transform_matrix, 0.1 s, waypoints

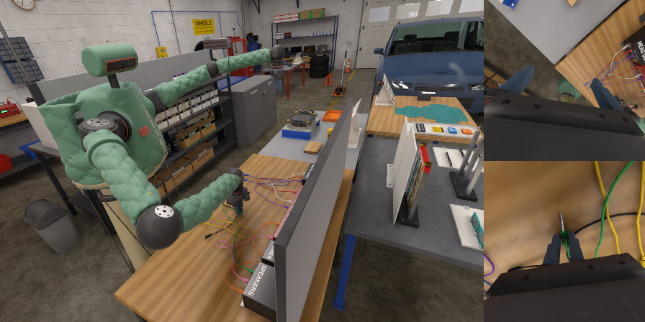R 593 -161 16, 0 0 -100, -59 -81 0, 17. L 838 494 469, -1 0 -100, 18 -98 0, 110. Base. Camera 755 -1054 814, -12 86 -49, 99 8 -10
right matrix: 0.806 -0.591 -0.002 0.593 -0.591 -0.806 0.001 -0.161 -0.002 0.000 -1.000 0.016; gripper: 0.017
left matrix: 0.984 0.178 -0.006 0.838 0.178 -0.984 -0.002 0.494 -0.006 0.001 -1.000 0.469; gripper: 0.110
base: 0.000 0.000 0.000

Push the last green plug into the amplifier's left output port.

right matrix: 0.807 -0.591 0.000 0.593 -0.591 -0.807 0.002 -0.161 -0.001 -0.001 -1.000 0.017; gripper: 0.000
left matrix: 0.985 0.173 -0.006 0.838 0.173 -0.985 -0.001 0.494 -0.006 0.000 -1.000 0.468
